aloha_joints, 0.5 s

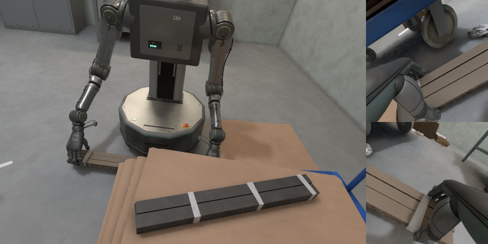R joints -18 21 82 47 -30 -22, 355 -426 70, 1 14 -99, 100 -1 1, 92, tips 18 1 148, 25 111 149, 5 111 149, -15 111 144, -33 111 128. L joints -19 7 88 26 -34 -18, 369 301 69, 2 -12 -99, -100 3 -2, 92, tips 18 0 148, 25 -110 150, 5 -110 149, -15 -110 144, -32 -108 129. Torso joints 316. Camera 1204 98 1125, -77 3 -63, -5 99 12
[-0.326, 0.118, 1.531, 0.461, -0.588, -0.306, 0.81, 0.018, 0.000, 0.148, 0.025, -0.110, 0.150, 0.005, -0.110, 0.149, -0.015, -0.110, 0.144, -0.032, -0.108, 0.129, -0.317, 0.365, 1.424, 0.813, -0.522, -0.391, 0.81, 0.018, 0.001, 0.148, 0.025, 0.111, 0.149, 0.005, 0.111, 0.149, -0.015, 0.111, 0.144, -0.033, 0.111, 0.128, 0.316]

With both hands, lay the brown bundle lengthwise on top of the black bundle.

[-0.331, 0.122, 1.548, 0.440, -0.596, -0.270, 0.68, 0.018, -0.031, 0.147, 0.024, -0.096, 0.150, 0.005, -0.103, 0.149, -0.015, -0.106, 0.145, -0.032, -0.108, 0.130, -0.317, 0.360, 1.439, 0.783, -0.531, -0.358, 0.68, 0.019, 0.032, 0.147, 0.025, 0.095, 0.150, 0.005, 0.103, 0.149, -0.014, 0.107, 0.145, -0.033, 0.108, 0.130, 0.324]
